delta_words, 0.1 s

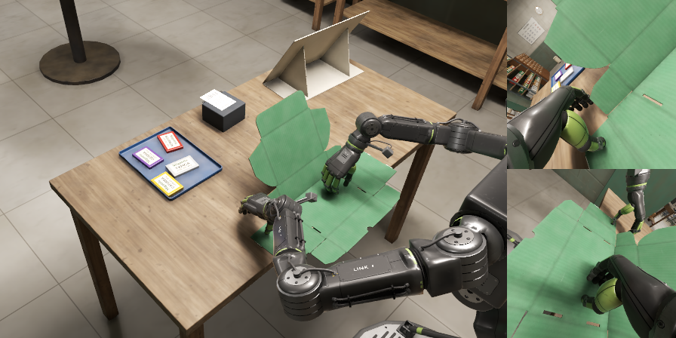R 331 1095 1086, 9 99 7, -79 11 -60, 30, tips 15 24 125, 21 69 126, 4 70 126, -12 70 121, -28 72 109. L 71 1098 941, -7 99 13, 51 14 -85, 71, tips 14 -3 124, 21 -89 125, 4 -89 125, -12 -89 122, -28 -92 108. Base. Camera 1921, 3 69 72, 100 -5 0

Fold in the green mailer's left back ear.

R down 11 tipaway 0 close 1t500500499i500500500m500499499r500500500l500500500 L right 18 down 2 away 15 tipaway 0 close 1t501500500i500500500m500500500r500500500l500500501 B500500500
